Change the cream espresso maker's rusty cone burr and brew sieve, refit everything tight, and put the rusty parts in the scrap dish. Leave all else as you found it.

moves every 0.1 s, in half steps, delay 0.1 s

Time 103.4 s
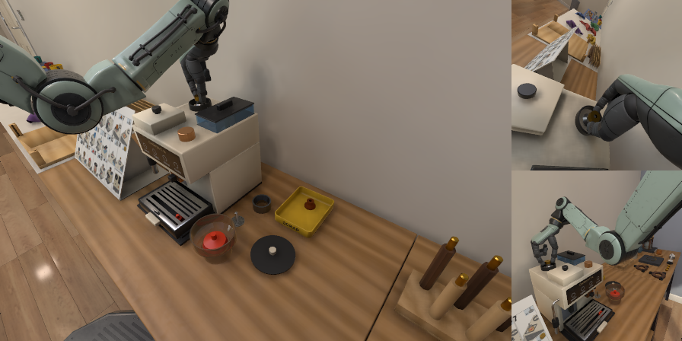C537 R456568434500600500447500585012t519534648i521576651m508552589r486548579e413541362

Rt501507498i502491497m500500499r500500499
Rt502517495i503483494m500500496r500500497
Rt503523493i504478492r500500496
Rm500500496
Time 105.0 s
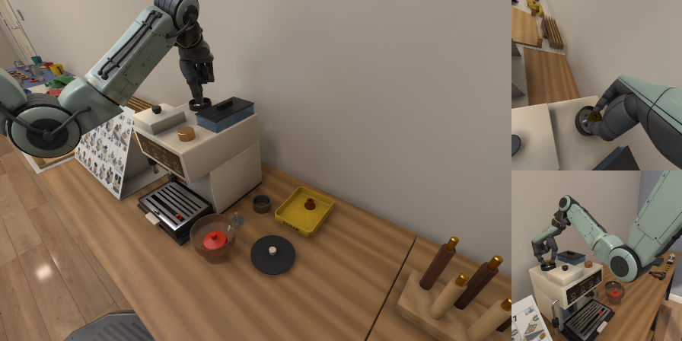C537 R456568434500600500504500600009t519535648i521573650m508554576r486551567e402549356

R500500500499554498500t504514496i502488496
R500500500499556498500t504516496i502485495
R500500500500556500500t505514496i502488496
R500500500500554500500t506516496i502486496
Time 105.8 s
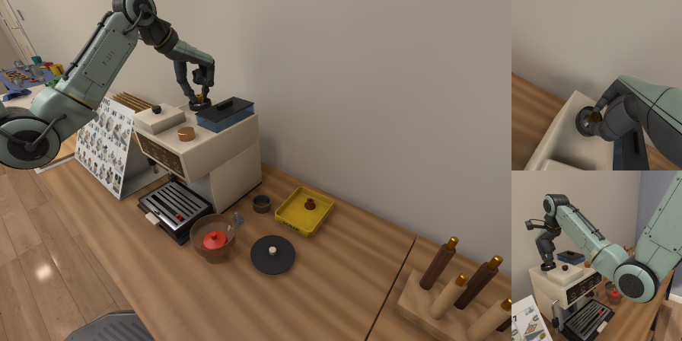C537 R456568434500600500574500568008t515536648i522572650m508554576r486552567e389554354

Rt513522494
hold
hold
R499500498500522500500
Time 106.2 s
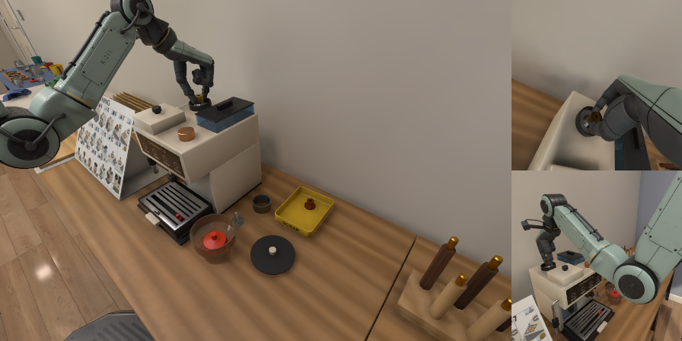C537 R457568434500600500579500561008t514536648i523572650m508554576r486552567e389554354

R499500498500542500500t514522493
R500500500499546498500
R500500500499544498500t515522493i501482493
R499500498500528500500
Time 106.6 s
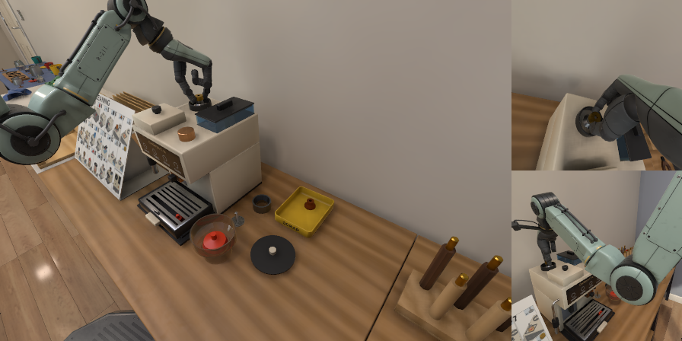C537 R457568434500600500591500541008t514536648i523572650m508554576r486552567e388554357

Rt517522493
R500500497498504501500
R499500498500500500500
hold
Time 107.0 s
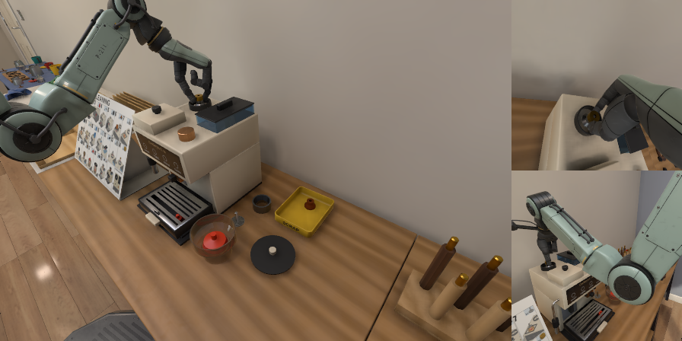C537 R457568433500600500595500530008t518536648i521573650m508554576r486552567e387553358

R498498510
hold
hold
R500500503500500500500
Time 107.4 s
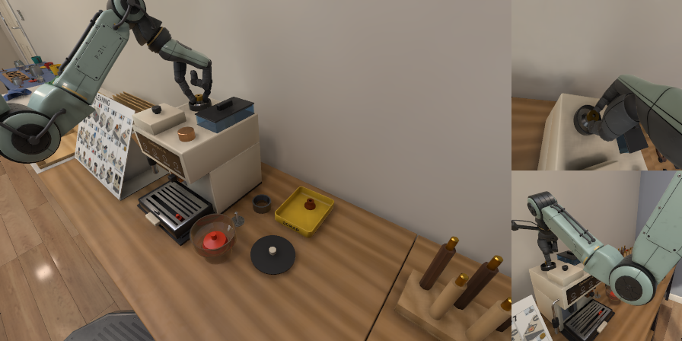C537 R457568433500600500595500531008t519536648i521573650m508554576r486552567e387553358

hold
Ri503483494
R498500507
R500500503500500500500
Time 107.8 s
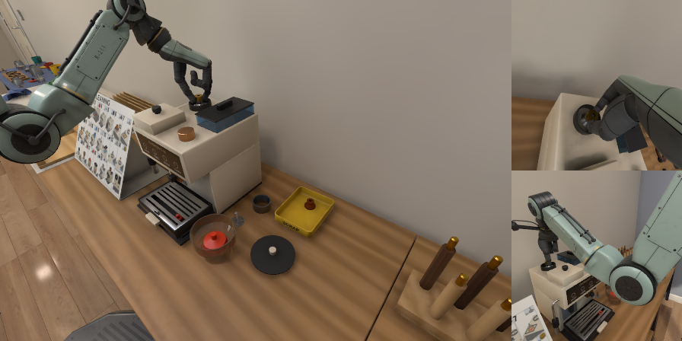C537 R457568432500600500595500531007t520537648i521572649m508554576r486552567e387553358

hold
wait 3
R498500507t504511497i501491497
R496498514503500500500t499500500i500500501
R496498517t500499500i500501500
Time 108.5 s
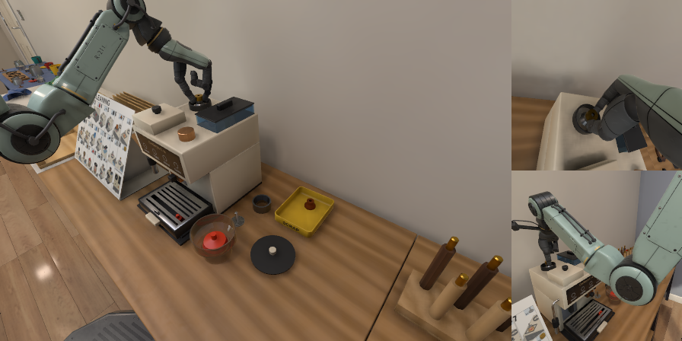C537 R457568432500600499595500531007t522537648i521572649m508554576r486552567e387553357

hold
Rt503500500i500500499
hold
Rt502497499i500504499m500500501r500500501
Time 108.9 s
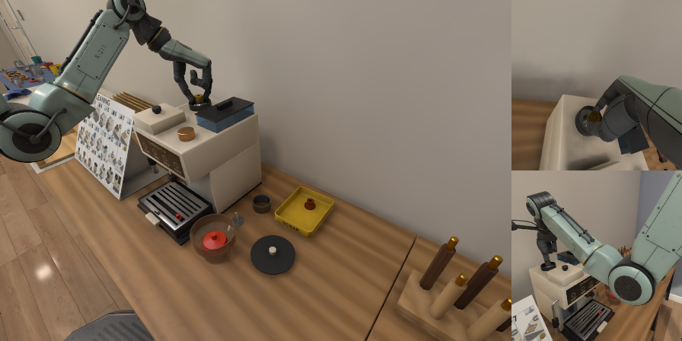C537 R456568434500600500595500531012t520533648i521575650m508554576r486552567e387553358

Rt500495500i499507500m500500502r500498506
Rt499495500i499507500m500499509r500497508
Rt498498501m500499510r500497508
R500498503m500499509r500499506
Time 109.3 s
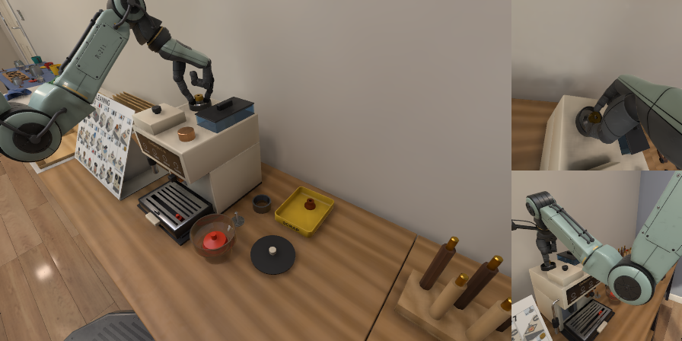C537 R456568434500600501595500531019t521529648i520582650m508553579r486549572e387553358

R496498508m499500506r500500504
R496500508500486500500m499500503
R498500504500460500500
R500500500500442500500r500500501
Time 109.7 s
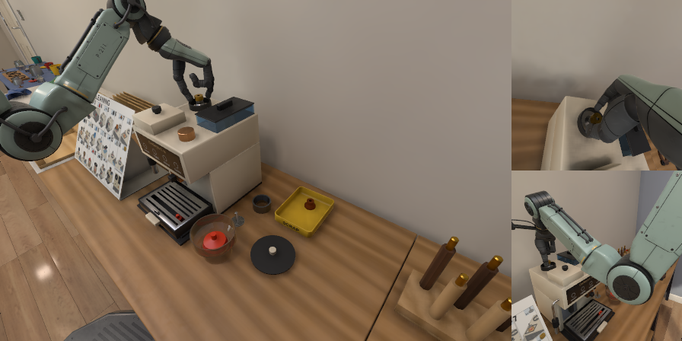C537 R456567436500600501594500535020t520529649i520584650m508552589r486548579e387553358

R500500500500436500500
R500498500502450499500m500500501
R500498500503476500500
R500500500
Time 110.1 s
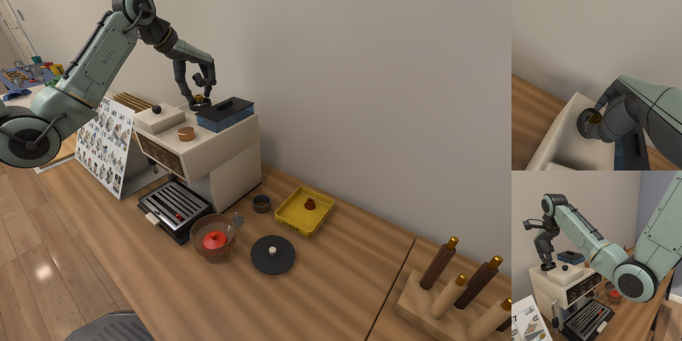C537 R456567436500600500571499570020t520529649i520584650m508552589r486548580e390554354

hold
hold
Rt500504500i500498501
Rt500505500i500497501
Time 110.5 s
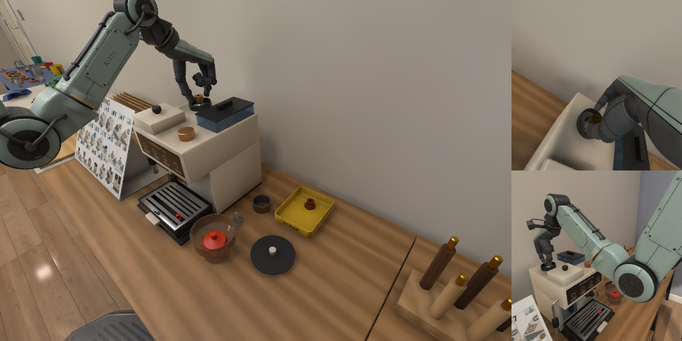C537 R456567436500600501569499572020t520529649i520584650m508552589r486548580e390554354

R500498500t499505500i500496500
Rt499500500i500493500
Ri501493500
hold
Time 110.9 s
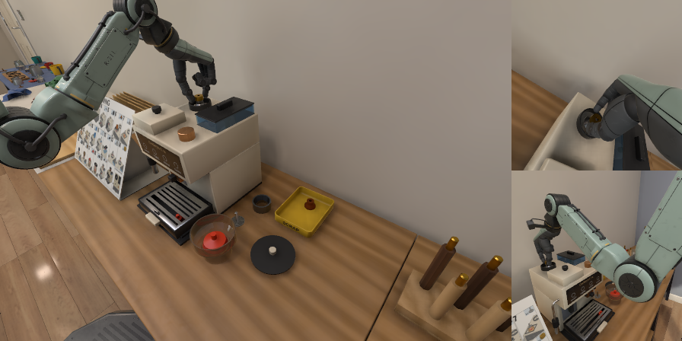C537 R456567436500600501570499572015t519531649i520578650m508552589r486548580e390554354

Ri501493500
Ri500494500
Ri500494500
Rt500503499i500497499
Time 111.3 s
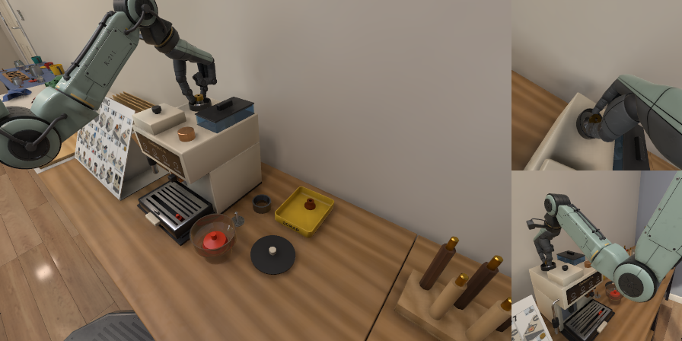C537 R456567436500600501570499572012t519530649i521571651m508552590r486548580e390554354

Rt501512498i502490497m500500498r500500499
Rt502520495i503482493m500500496r500500496
Rt502525493i504477491
Rm500500496r500500496
R500500500t502525493i504477491m500500496r500500497
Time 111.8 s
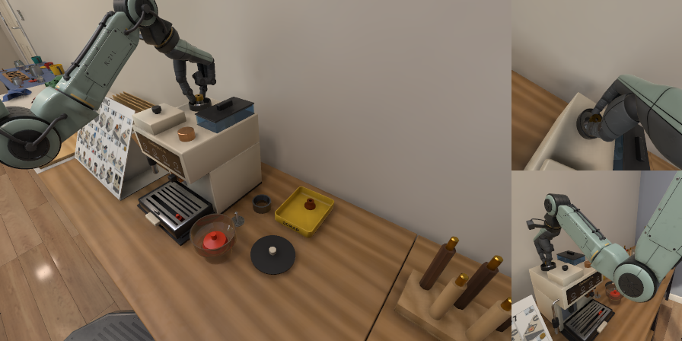C537 R456567436500600501570499572009t519533649i521569650m508552586r486548576e390554354

Rr500500497
Rt502518495i503483494m500500496r500501497
Rt501512497i502489496m500500496r500501497
Rr500501497
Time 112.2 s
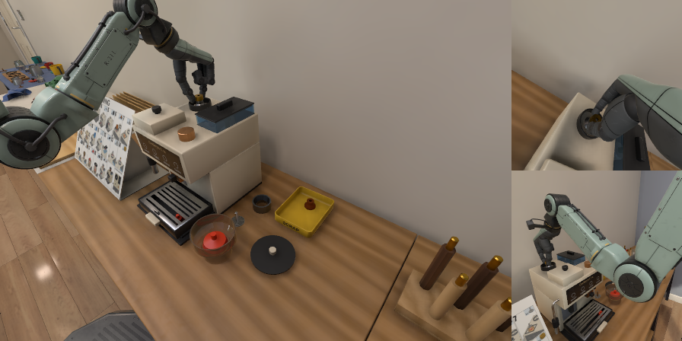C537 R456567436500600501570499572009t519533649i521569650m508552581r486549572e390554354

R500502500m500500497r500501497
Rm500501497r500501497
hold
Rm500501498r500502499
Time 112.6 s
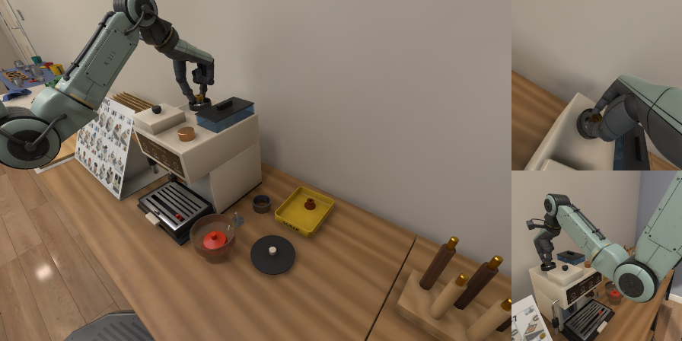C537 R456567436500600501570499572010t519532649i522570650m508553577r486550568e390554354

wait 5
R500502500
hold
Rt502513497i502487496
Rt502516496i502485495
Rt502518495i503483494
R500502500498504501500t502521494i503480492
R502502499498524501500t502523493i504477491
R502502499500544500500t503524493i504476491
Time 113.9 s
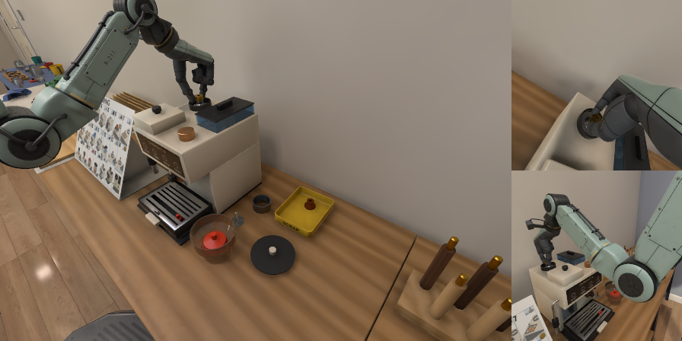C537 R456567436499600501572500569010t519533649i521570650m508554576r486552568e390554354

R500502500499554498500
R499502498499556498500
R502502496500554500500
R500502494500550500500
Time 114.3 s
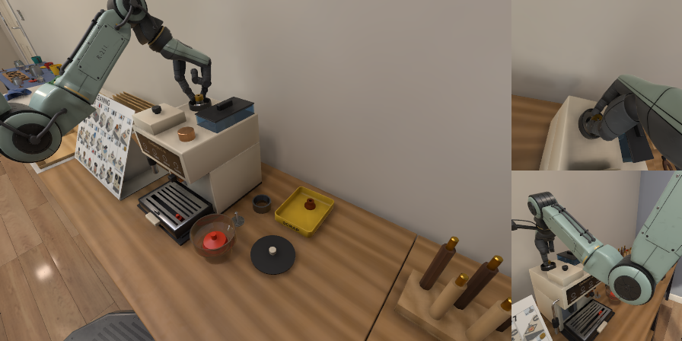C537 R456568436500600501593499536005t519537648i522568650m508554576r486552568e388553358

R499500493497532500500
R499500493497512500500
hold
hold
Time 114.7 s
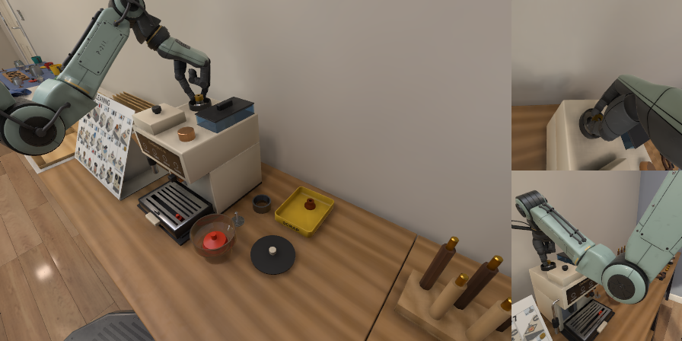C537 R456567437501600501598499517005t517537648i522567650m508554576r486552568e387552362

Rt503510497i501489496
Rt500499500i500499500
Ri500501500
hold
Rt500499500
R500500494i500500499
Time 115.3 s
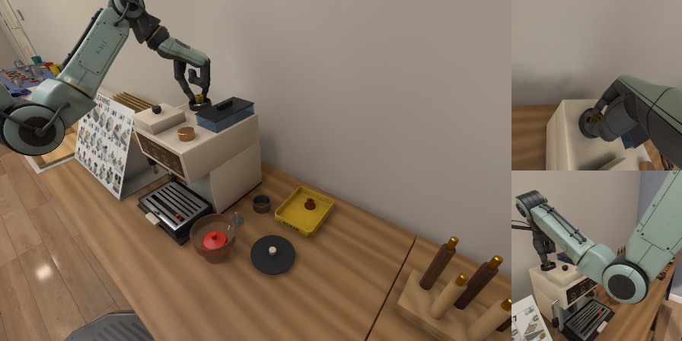C537 R456567436501600501598499517008t517535648i523570651m508554576r486552568e387552361

R501498489t500495500i499504499m500500501r500500501
R503496485500496500500t501492500i497512499m500500502r500498505
R502496487500466500500t502492500i496515498m500499508r500499506
R500498494500434500500i497512499m500499505r500499506
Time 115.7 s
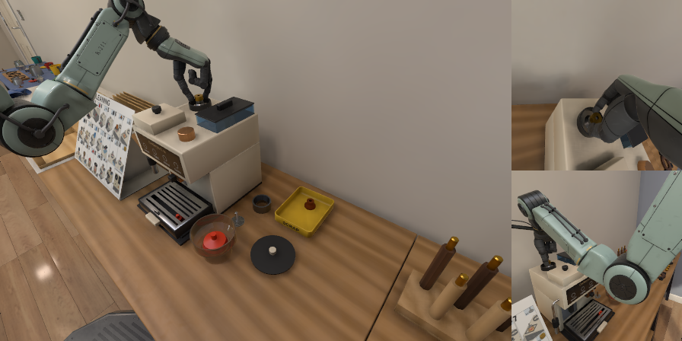C537 R456567435501600501598499518016t517530648i522576650m508554577r486552569e387552360

R500498500500422500500t501499500i499504500m500499509r500499506
R501498502500422500500t501501501i500498501r500498505
R501500502501422502500t501503501m500500503r500498504
R500498500501422502500m500500503
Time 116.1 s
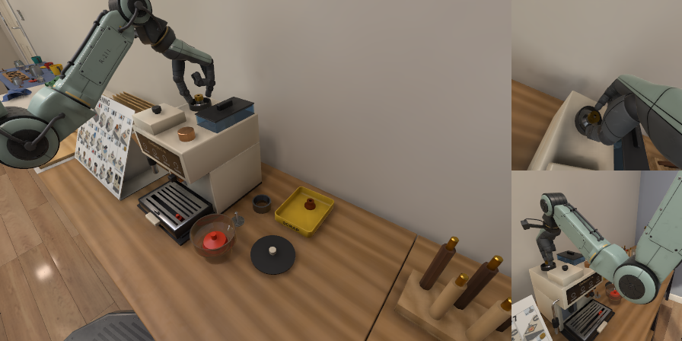C537 R456567434500600500575500566024t519526648i520586650m508552586r486549577e389554354

R500498500503422500500
R500498500503434500500
R501498502501464502500m500501501
hold
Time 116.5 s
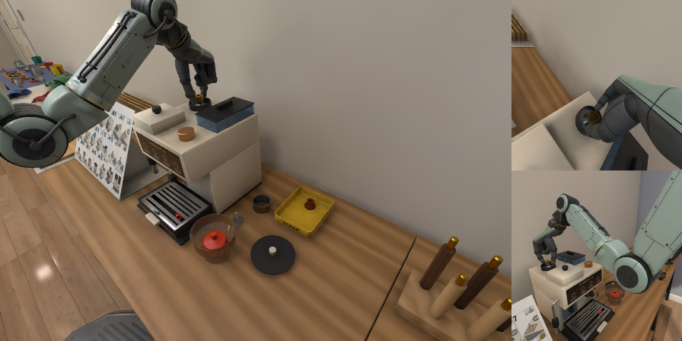C537 R456567434500600500529500596020t519529649i520584650m508552589r486548579e396552353

hold
hold
R499500498t500504500i500498500
Rt500506499i500495500
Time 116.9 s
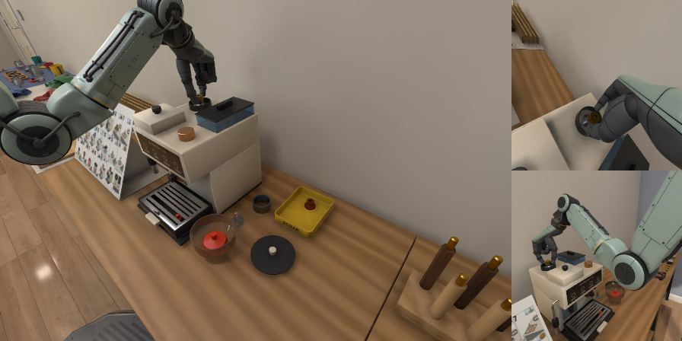C537 R456567434499600500525500597021t519529649i520584650m508552589r486548579e398552354

R500502500t500506500
Rt500505500i501495500
Rt500504500i501495500
Rt500499500i501495500
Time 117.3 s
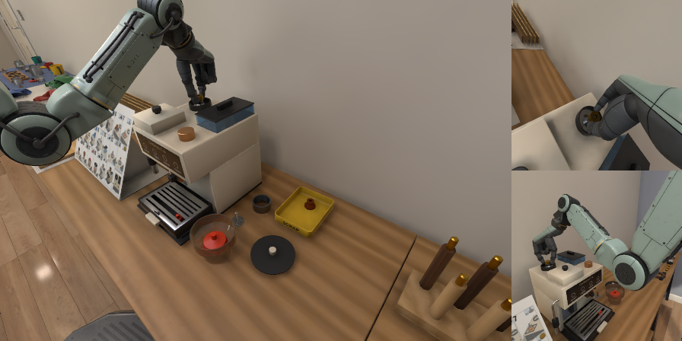C537 R456567434499600501525500597013t519534649i520579650m508553589r486548579e397552354

R500502500i500495500
Rt500506499i500496499
Rt501515496i501489496m500500497r500501497
Ri502489496m500500496r500500496
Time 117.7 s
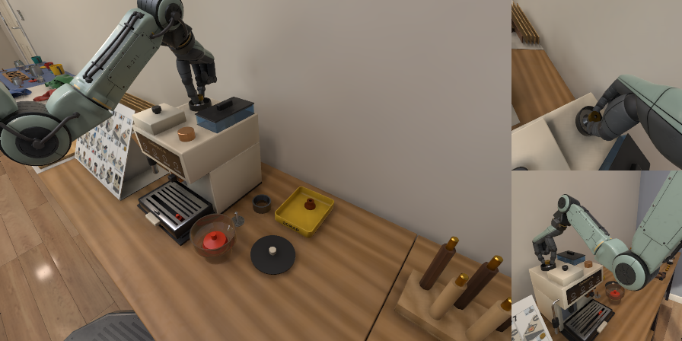C537 R456567434499600501525500597011t519534649i521576650m508553589r486548579e397552353

Rt501511497i501491497
Rm500500496r500500497
Rm500500496r500500497
Ri502490497m500500496r500500497
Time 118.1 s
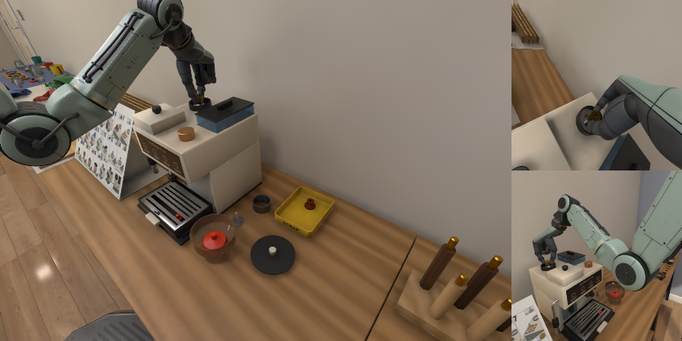C537 R456568434499600501525500597009t519536648i521576650m508553585r486548575e397552353

Rt502511497i502489497m500500496r500501497
Rt502512497m500500496r500501497
Rr500501497
Rt502513497i501488497m500500497r500501497
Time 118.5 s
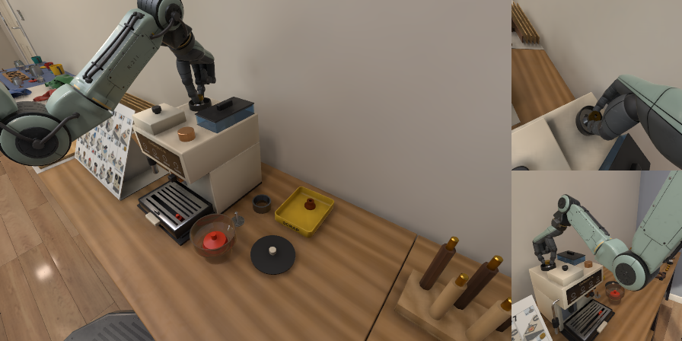C537 R456568434499600501525500597009t519536648i521575650m508553580r486549572e397552353

Rm500501497
Rt502514496i502487496r500501498
R500502500t502515496i502486496r500501499
Rt503517495i503484495
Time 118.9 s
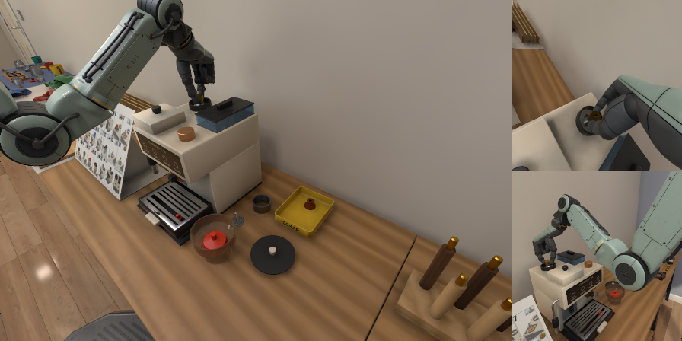C537 R456568434499600501525500597009t519536649i521575650m508554576r486551567e397552353

Rt503520494i503482494r500501500
R500500500500504500500t503522493i503479493
R500500500500522500500
R500500500499544498500
R500500500499554498500i503480493
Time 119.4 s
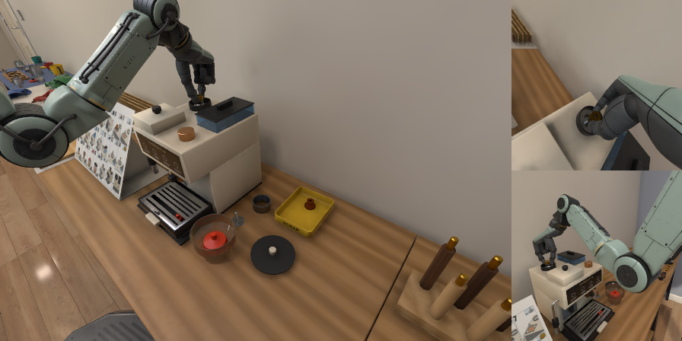C537 R456568434499600501531500595009t518537648i521575650m508554576r486552567e396552353

R502500499500552500500
R504500499500540500500t508522493
R502500499500526500500
R500500500499520498500
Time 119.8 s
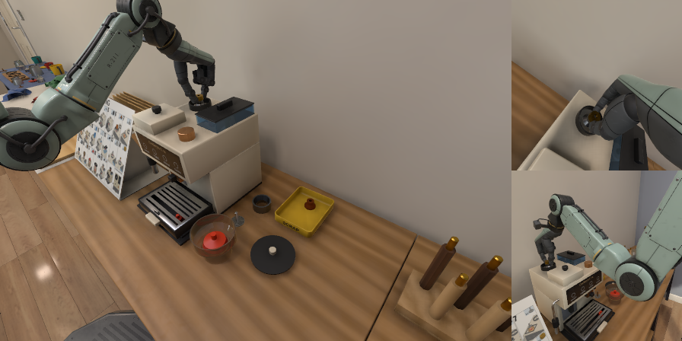C537 R456568434499600501565500576008t516537648i521574649m508554576r486552567e391554353

R498500501499518498500
R498500501500518500500
R500500500500516500500t509522493
R500500500500510500500
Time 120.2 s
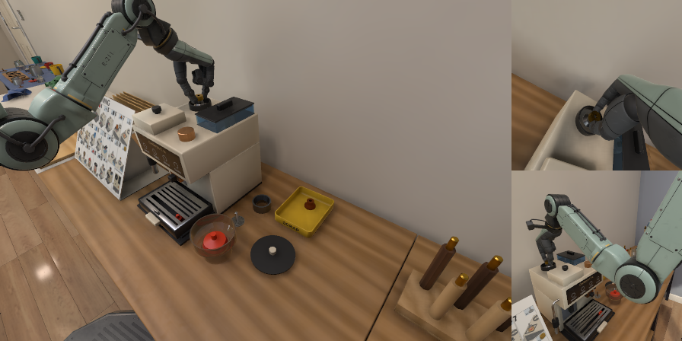C537 R456568434500600501575500566007t515538648i521574649m508554576r486552567e389554353

hold
Rt511522493
hold
R500500500500504500500
R500500500500520500500
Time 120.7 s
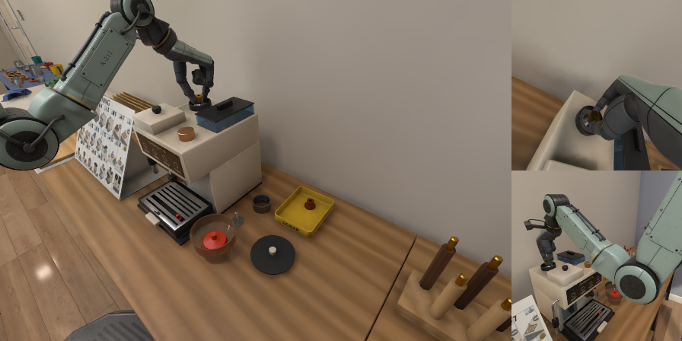C537 R456568434500600501577500564007t516538648i521574649m508554576r486552567e389554354

R500500500500538500500
R500500500500546500500
R498500501499544498500t513522493i503482494
R499500498499528498500
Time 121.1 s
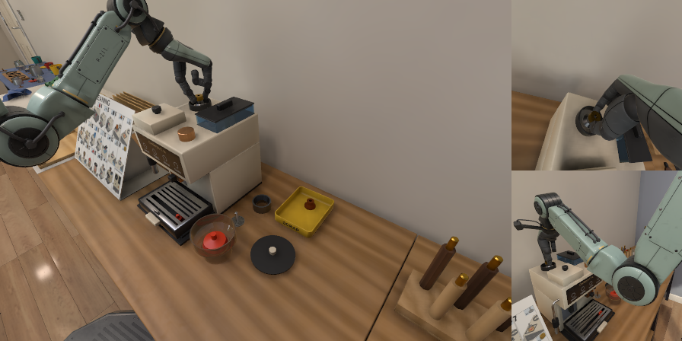C537 R456568434500600501589500545007t514538648i521574649m508554576r486552567e387554356

hold
hold
hold
R498500510t508516495i501487495
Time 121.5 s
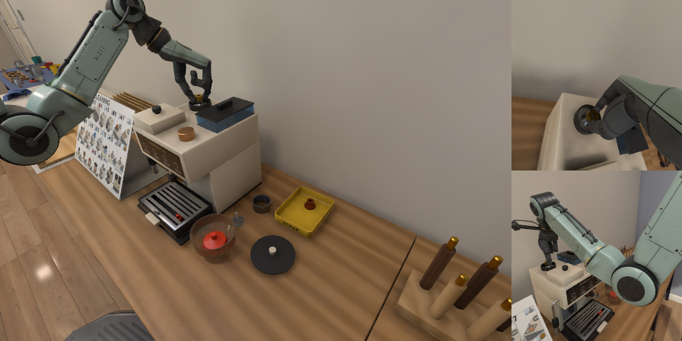C537 R457568433501600501594499534006t518539648i521574649m508554576r486552567e387554357

R498502510t503505499i501495499
Rt501500500i500501500
R498498507t501499500
R497484505i500501500
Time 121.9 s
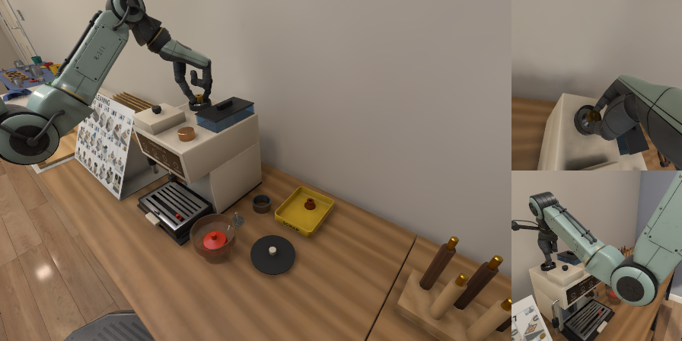C537 R457568433501600501594499534009t516537648i521575650m508554576r486552567e387554357

R500470503t502500500
R509466492500498500500t501498500i500502500
R522468479498496501500t501493500i499506500m500499503r500499503
R536464462498492501500t502489500i499510500m500498506r500499506
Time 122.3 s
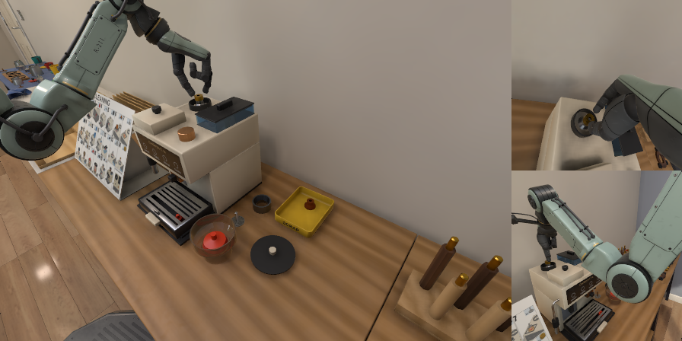C537 R458562432501600501594499535012t517535648i521577650m508554576r486552568e389553359

R551456449500488500500t502488500i499512500m500498509r500499506
R560456438500484500500t501488500i499513500m500499509r500499506
R565462432500480500500t501489500i500512500m499501507r500499505
R568478429500478500500t501489500i500512500r500498505
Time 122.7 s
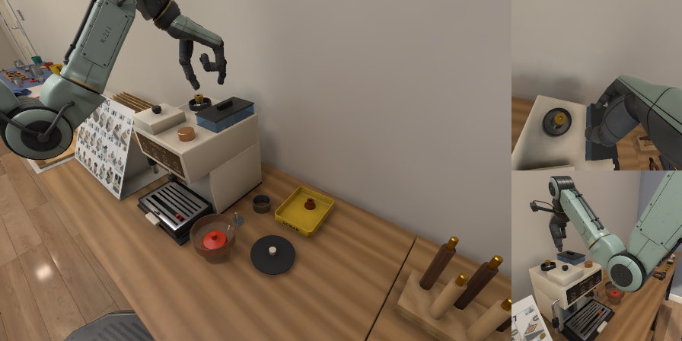C537 R469553421500600501590500544032t519521648i519592650m508551586r486550575e396551357

R570494428502478499500t500490500i500510500m500501502
R570518430502476499500i500506500r500499502
R563540436500474500500m500500501
R554560443500474500500
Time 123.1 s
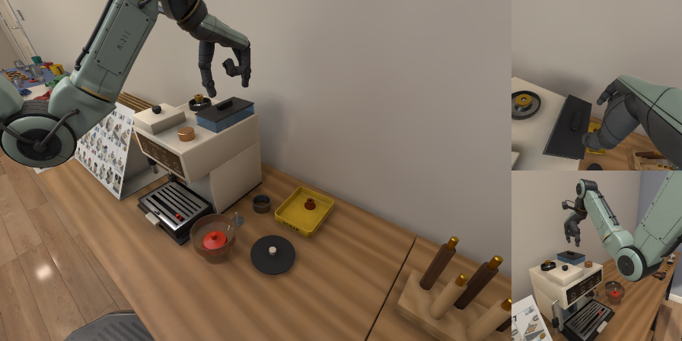C537 R485554405500600501580499560050t519510648i520604650m508553589r486548579e404550350

R545576451502474499500
R536588462502474499500
R529594470500472497500
R522598476500472497500
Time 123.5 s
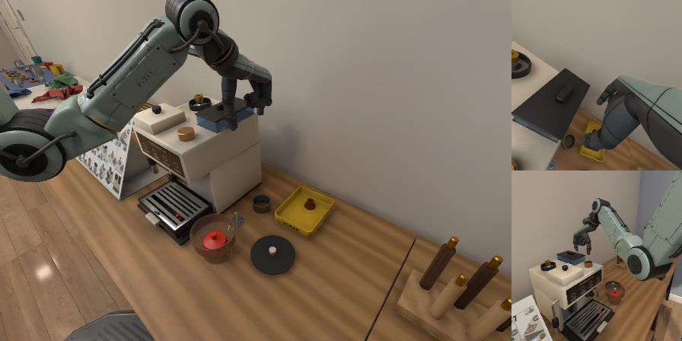C537 R494571395500600502566499575050t519509648i520604650m508553589r486548580e406551341

R517602483502474499500
R512602487502476499500
R511602488500476497500
R508604491500478497500
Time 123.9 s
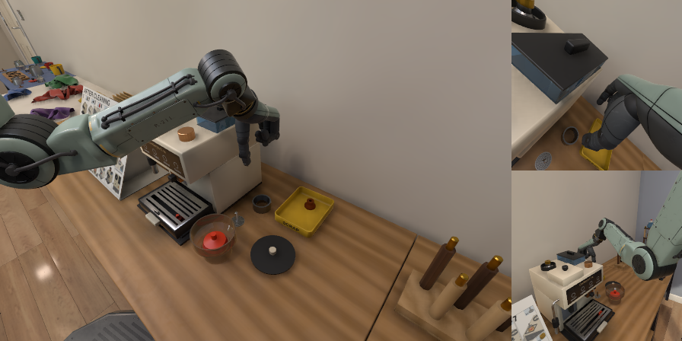C537 R498594391500600503549498587050t519509648i520604650m508553589r486548580e406552338

R506604495502480499500
R503600497502484499500
R502592499499486498500
R500572500499490498500
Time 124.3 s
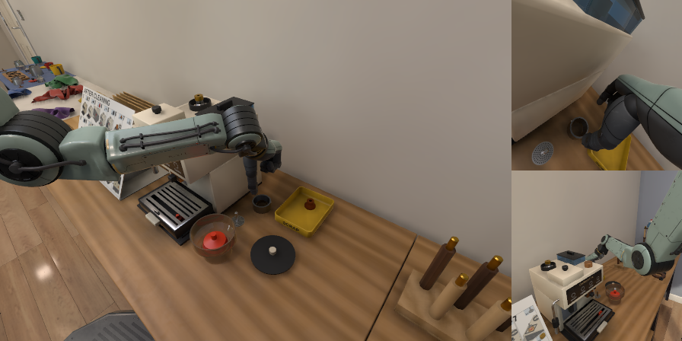C537 R499616390500600503536497593050t519509648i520604650m508553589r486548580e410550337

R500548500
R500524500502498499500
hold
hold
